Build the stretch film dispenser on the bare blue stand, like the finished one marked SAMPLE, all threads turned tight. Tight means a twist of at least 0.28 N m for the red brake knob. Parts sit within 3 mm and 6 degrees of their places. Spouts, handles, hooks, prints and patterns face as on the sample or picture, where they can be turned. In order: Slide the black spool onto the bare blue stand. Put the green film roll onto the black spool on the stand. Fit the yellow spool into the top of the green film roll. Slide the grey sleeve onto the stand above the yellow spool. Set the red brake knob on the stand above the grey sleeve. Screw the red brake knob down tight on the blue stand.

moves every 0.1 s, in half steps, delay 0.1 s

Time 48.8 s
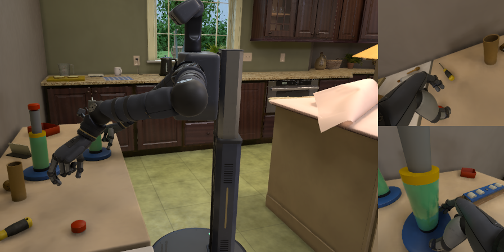C516 R392627603472582450410495543072t515503625i524590625m506590625r491540566l479539559e455577691 L409604460495600506573500568046t515484624i523423626m507423626r490460566l479461560e498535438

L547558429491488492500
L535556449493490493500
L522546469495492495500
L510530488
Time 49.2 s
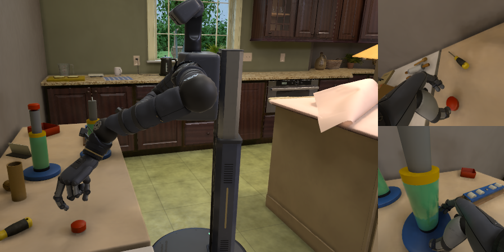C516 R392627603472582450410495543072t515503625i524590625m506590625r491540566l479539559e455577691 L418615446499600501568500574046t515484624i523423626m507423626r490460566l479461560e504533438

L505514497
hold
hold
hold
L498506502t500503500i500496500m499497500
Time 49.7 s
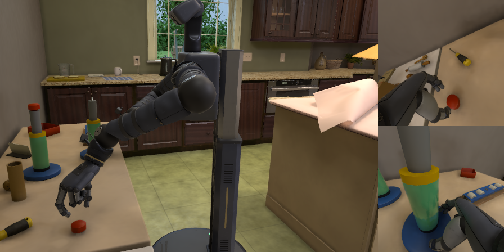C516 R392627603472582450410495543072t515503625i524590625m506590625r491540566l479539559e455577691 L419618445500600500567500574046t515484624i523423626m507423626r490460566l479461560e503533438

L498514502
L500528500
L502540500
L500544502
